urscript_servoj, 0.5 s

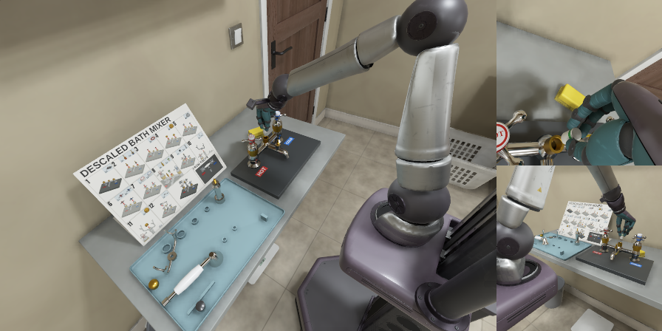R joints 34 25 30 102 -50 28 55, 588 -111 968, 0 0 -100, 90 -43 0, 8, tips 15 36 124, 24 59 126, 6 58 125, -10 43 56, -22 41 51. Torso joints 632. Base. Camera 121 470 1504, 50 -50 -71, -76 -65 -9
servoj([0.5996, 0.4374, 0.5272, 1.7716, -0.8780, 0.4879, 0.9560])
rq_move(235)
set_thumb([0.015, 0.036, 0.124])
set_index([0.024, 0.059, 0.126])
set_middle([0.006, 0.058, 0.125])
set_ring([-0.010, 0.043, 0.056])
set_little([-0.022, 0.041, 0.051])
set_torso([0.632])
set_base([0.000, 0.000, 0.0000])

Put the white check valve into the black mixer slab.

servoj([0.5305, 0.4468, 0.4324, 1.8314, -0.9903, 0.3886, 1.0969])
rq_move(255)
set_thumb([0.015, 0.046, 0.120])
set_index([0.023, 0.051, 0.123])
set_middle([0.006, 0.054, 0.123])
set_ring([-0.011, 0.043, 0.056])
set_little([-0.022, 0.042, 0.051])
set_base([0.000, 0.000, 0.0002])
